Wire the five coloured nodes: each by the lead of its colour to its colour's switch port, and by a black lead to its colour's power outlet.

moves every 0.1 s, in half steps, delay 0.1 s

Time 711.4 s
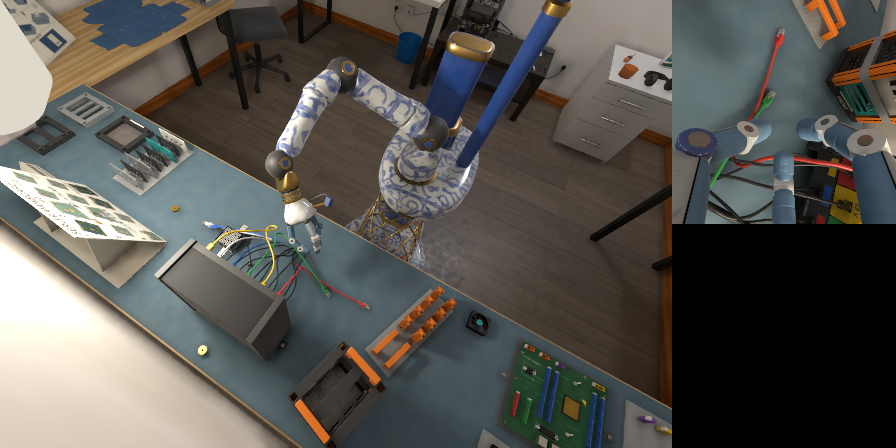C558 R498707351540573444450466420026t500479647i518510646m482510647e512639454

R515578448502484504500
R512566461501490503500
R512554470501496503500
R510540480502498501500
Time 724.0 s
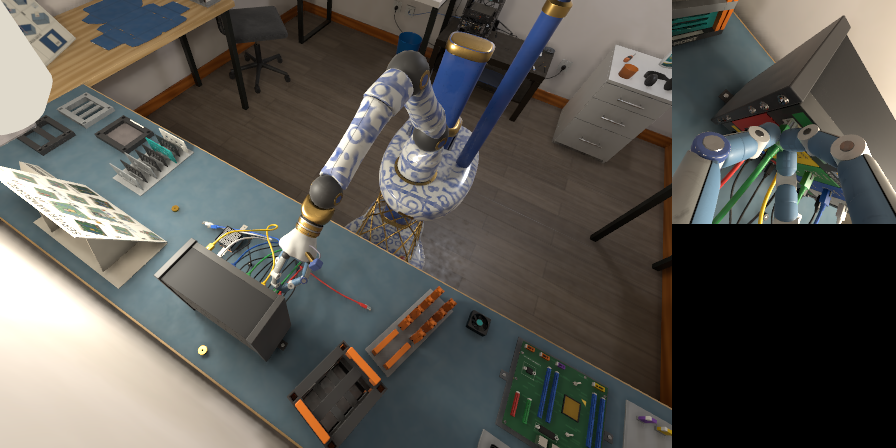C558 R477681318458567438409472531006t500488646i504503642m488510647e548604415

R502500501t500501500i501500500m501500500
R502500504t500499500i501500500m499500500
R501500506499500502500t500498500i502501500m498500500
R502504508495494509500t500497499m498500499
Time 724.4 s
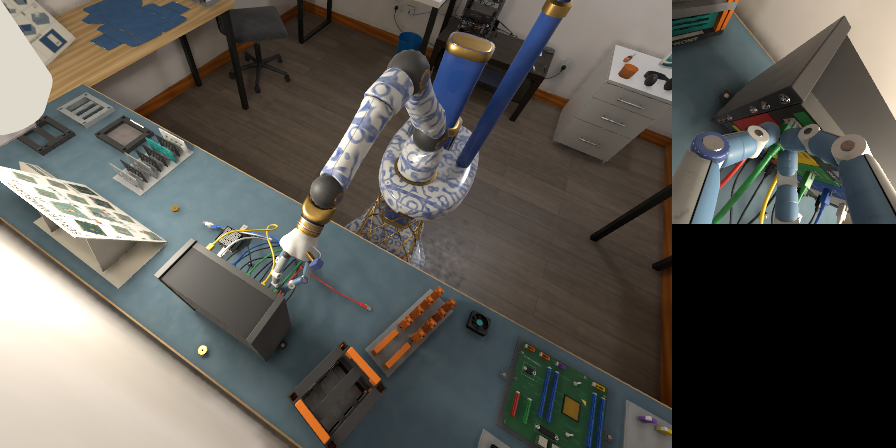C558 R478680318458566438409471531008t500487647i505503642m487511647e548604415

R503508511491488518500t500497500i503502501m497501500
R502512513489486522500t500495500i507504502m496501500
R501514510489486522500i508505503m497500500
R501508506493492515500i508504503m498499500
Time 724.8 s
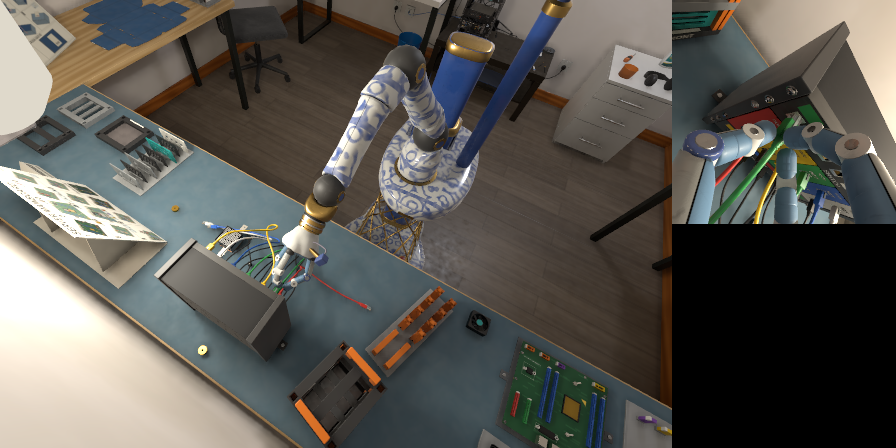C558 R478682320456557431411462526017t500482646i510506644m484512647e544604421

Ri505503502
Rm500499500
Rt500502501i499500501m503498500
Rt500504501i497498501m505497500
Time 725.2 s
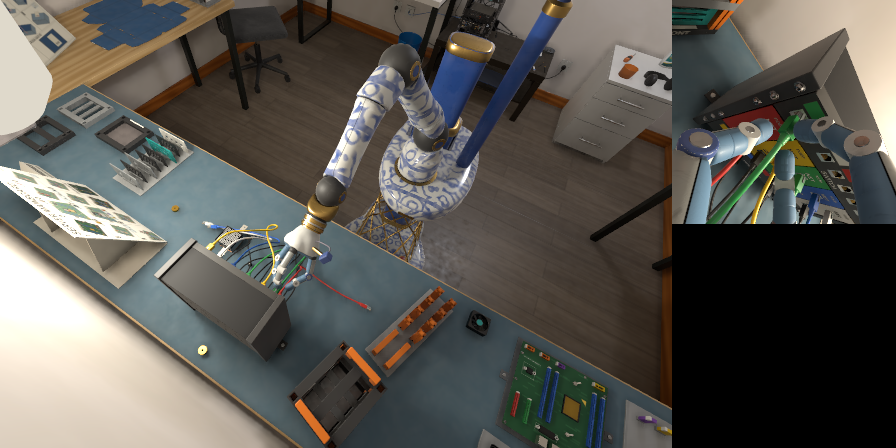C558 R478683321455554429412458524023t500481646i516509646m483510647e544604422

Rt500505500m505497500
Rt500506500i495497500m505497500
Rt500506500i500500499m505497500
Rt500505500i500500499m505497500
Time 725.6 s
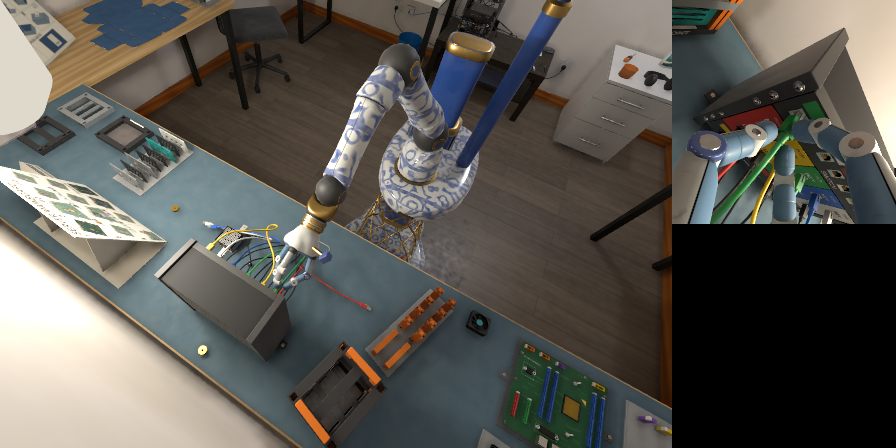C558 R478683321455554429412458524013t500486647i514508648m489507647e544604422

Rt500500499m505497499
Rt500504498i495497498m504497497
Rt500511494i488492493m511493492
Rt500512494i487492493m512493492
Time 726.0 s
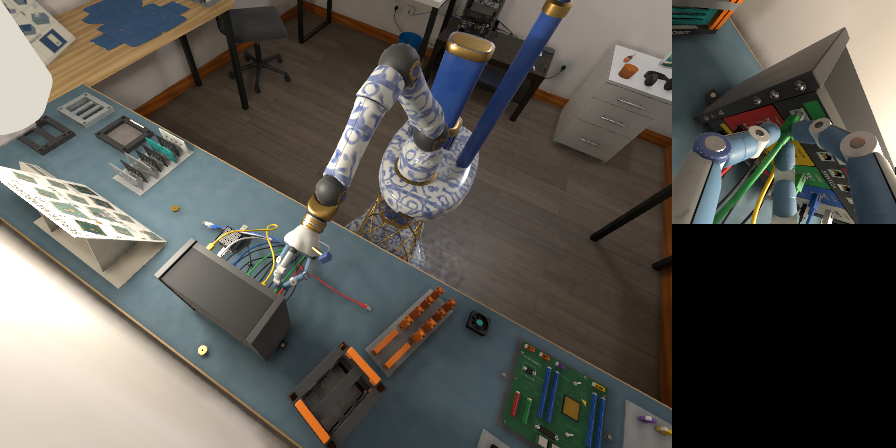C558 R478683321455554429412458524008t500488647i512507646m492505647e544604422

Rt500513494i487492492m514491491
Rt500513494i486491492
hold
Rm514490490
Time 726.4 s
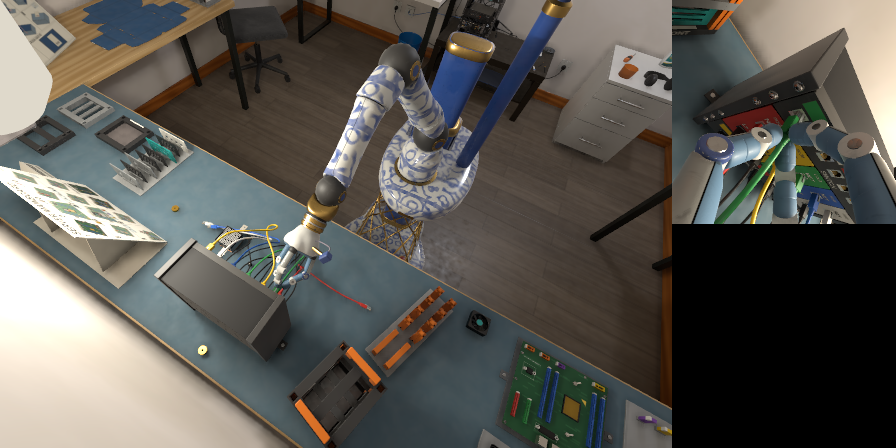C558 R478683321455554429412458524006t500490646i511507645m492506646e544604422

Rt500514492i484490490m516489488
Rt500516491i481489488m519487486
R498498499t500517490i480488487m520487485
R498494496
R496494495i481488487
R494498491
R493500489
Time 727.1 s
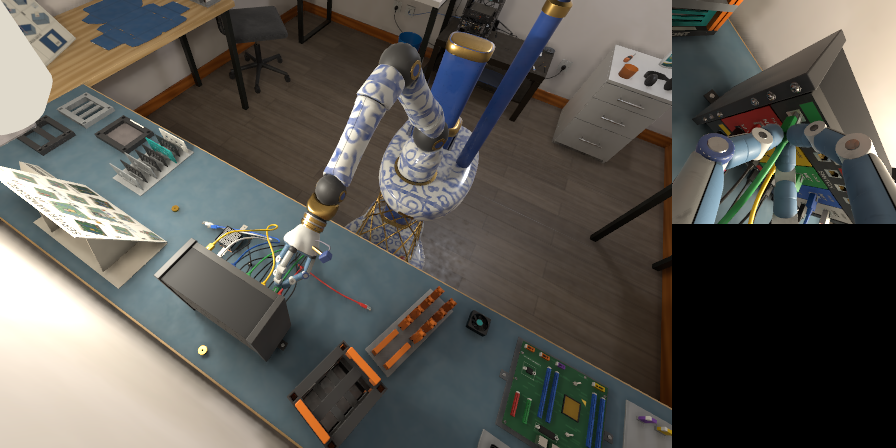C558 R478682321455554429412458524004t500490646i509506645m492506646e544604422

R492502486
R491502485
R490502482t500515491i484490489m518488487
R488504481t500511494i489493493m514491491
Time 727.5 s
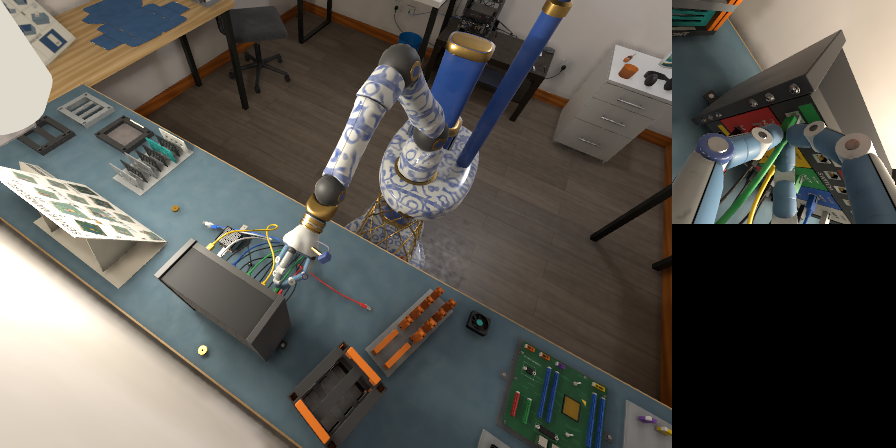C558 R478682320455554429412459524004t500490646i509506645m492505646e543605421

R488504481t500507497i495496497m508495495
Rt500506498i497498499m507497497
hold
hold
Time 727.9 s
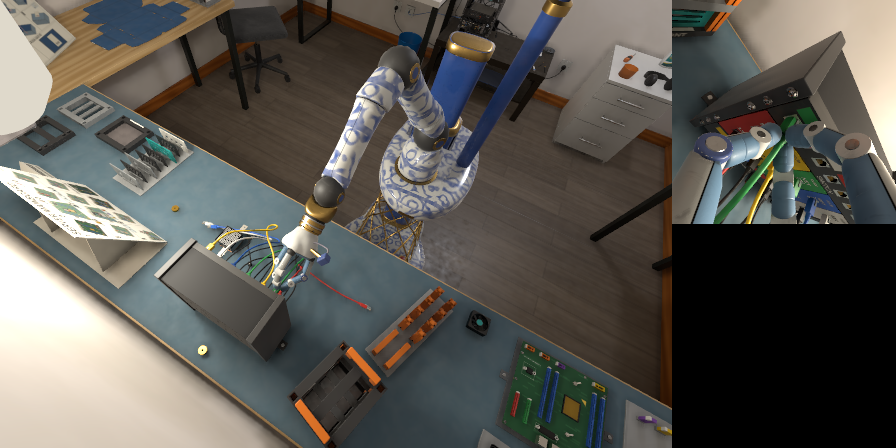C558 R478682319455554429412458524006t500489647i509505644m491505646e543605420

R495500492
R500498500
R501498506
R503498507
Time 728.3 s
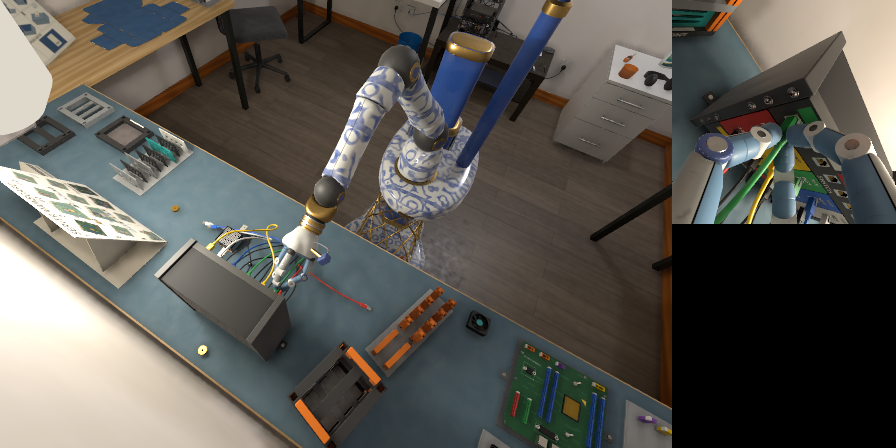C558 R478682319455554429412458524006t500489647i509506645m491506647e544604421

R503498507t500508496i495497497m509494495
Rt500509496i493496497m510493494
Rt500510495i492495496m511492493
Ri491495495m512492492
Rt500511494i491494494
